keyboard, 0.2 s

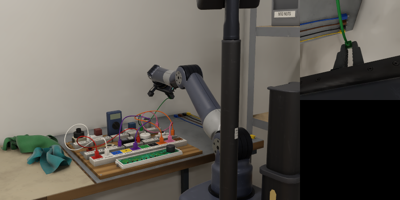R 103 406 1905, 36 67 65, -77 -18 62, 13. Base. Camera 547, -1 22 98, 100 3 0

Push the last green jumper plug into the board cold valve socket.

> a11 r19 s42 e6 j7 x13
